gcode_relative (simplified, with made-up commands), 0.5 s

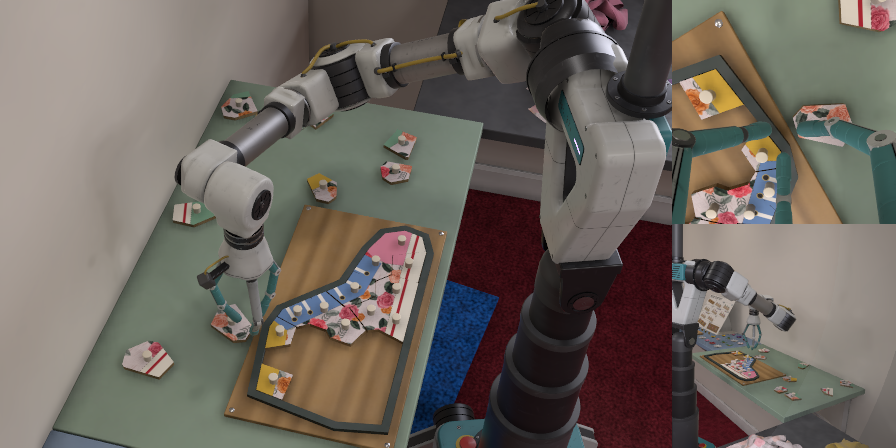R 496 -42 71, 1 0 -100, 21 -98 1, 29, tips 0 -21 199, 18 11 200, -18 10 200. Base. Camera 462 1004 1420, -7 -68 -73, -100 9 1

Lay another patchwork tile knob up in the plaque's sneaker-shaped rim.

G91 G1 X126.8 Y14.3 Z-0.3 A-0.6 B-1.5 C0.4 S29.2
